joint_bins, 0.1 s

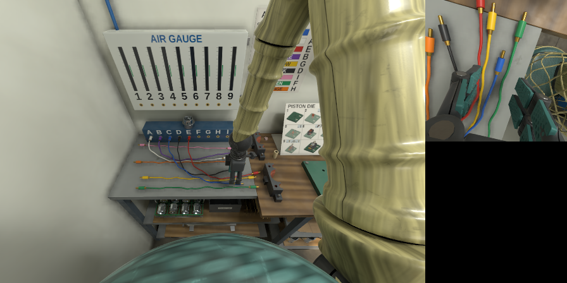R joints 141 2 4 135 -32 -8 138, 511 -196 939, 0 0 -100, -97 22 0, 56. Torso joints 712. Base. Camera 131 -16 1563, 70 -14 -70, -19 -98 0

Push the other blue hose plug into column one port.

126 126 128 127 129 129 128 127 128 128 128 128
